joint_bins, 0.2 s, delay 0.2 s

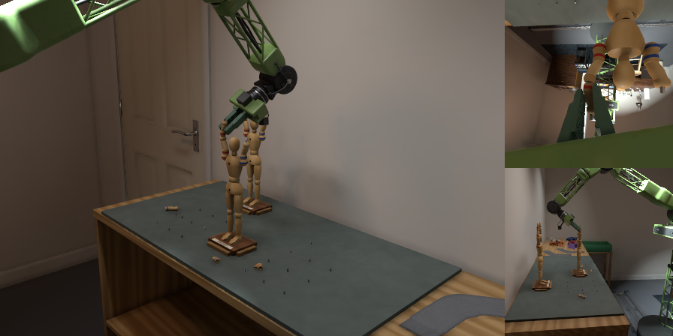R joints -1 60 78 10 93 -14, 836 50 1196, -77 17 -62, 3 -95 -30, 15. Torso joints 973. Base. Camera -25 -1043 1487, 64 72 -28, 75 -67 1

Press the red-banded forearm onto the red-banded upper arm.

128 129 128 128 128 128 0 128 128 128 128
